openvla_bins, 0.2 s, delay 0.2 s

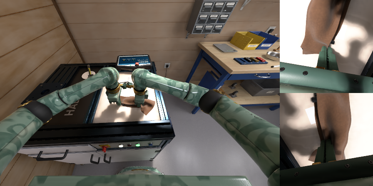R -7 70 566, -6 66 75, 3 -75 66, 2. L -128 62 574, 5 66 75, -3 75 -66, 2. Base. Head 0 49. Camera 1388, 0 -66 -75

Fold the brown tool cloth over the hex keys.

129 127 123 128 128 128 7 128 128 122 128 128 128 7 128 128 128 128 128
